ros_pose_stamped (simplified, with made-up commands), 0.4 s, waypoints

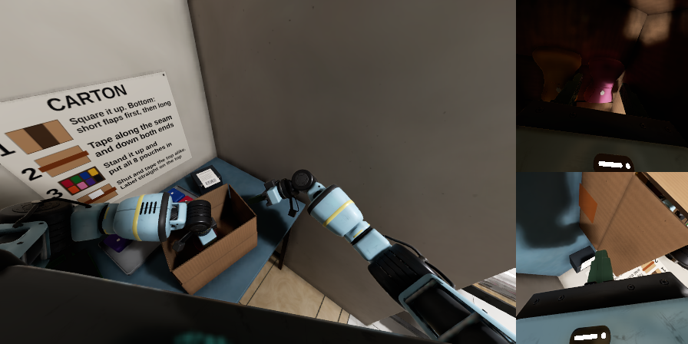R 500 94 144, -4 83 -55, -87 24 43, 0. L 385 257 33, 17 17 -97, 67 71 24, 68. Base. Head 9 41. Camera 94 13 650, 74 11 -66, 15 -99 0
right_pose: {position: {x: 0.5000, y: 0.0945, z: 0.1435}, orientation: {x: -0.453, y: 0.756, z: 0.417, w: 0.223}}
right_gripper: {position: 0.0000}
left_pose: {position: {x: 0.3854, y: 0.2570, z: 0.0328}, orientation: {x: 0.367, y: 0.922, z: 0.112, w: 0.045}}
left_gripper: {position: 0.0684}
base: {forward: 0.0000, left: 0.0000, turn_left: 0.000}
head: {pan: 0.149, tilt: 0.721}

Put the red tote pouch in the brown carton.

right_pose: {position: {x: 0.5001, y: 0.0944, z: 0.1436}, orientation: {x: -0.453, y: 0.756, z: 0.417, w: 0.223}}
right_gripper: {position: 0.0001}
left_pose: {position: {x: 0.3766, y: 0.2401, z: 0.1775}, orientation: {x: 0.367, y: 0.922, z: 0.112, w: 0.045}}
head: {pan: 0.152, tilt: 0.723}
